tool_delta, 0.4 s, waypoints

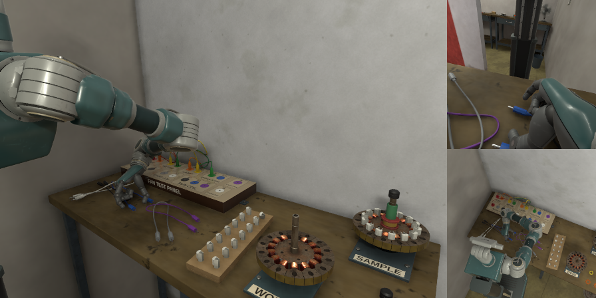R -310 424 840, 27 85 -46, -70 -15 -70, 40, tips 16 9 117, 15 86 118, 6 43 74, -10 40 66, -21 39 60. Base. Camera 439, -1 28 96, 100 3 0

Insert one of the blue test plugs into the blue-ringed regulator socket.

R500494499500500500503t499497500m500501499r500500499l500500500 B500500500
